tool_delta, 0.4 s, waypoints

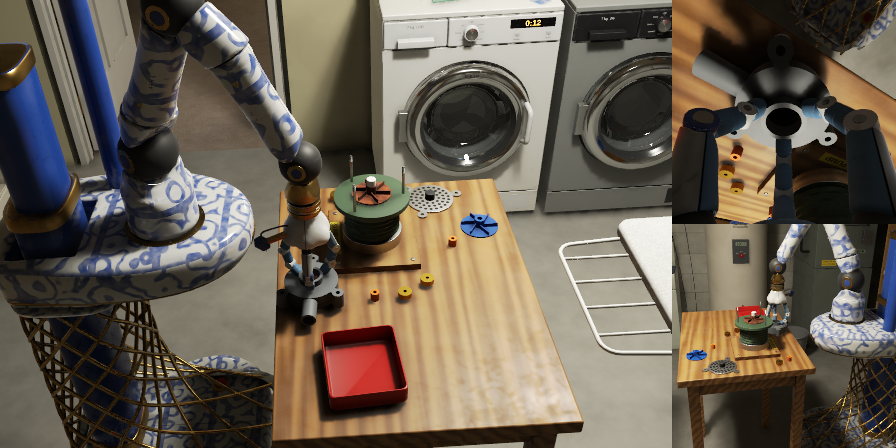R -90 931 1066, 0 100 0, -2 0 100, 40, tips 0 -28 146, 23 14 146, -25 14 146. Base. Camera 1784, -3 61 79, 100 4 0

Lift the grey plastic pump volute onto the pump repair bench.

R500501511500500500485t500516494i479487489m523487489 B500500500
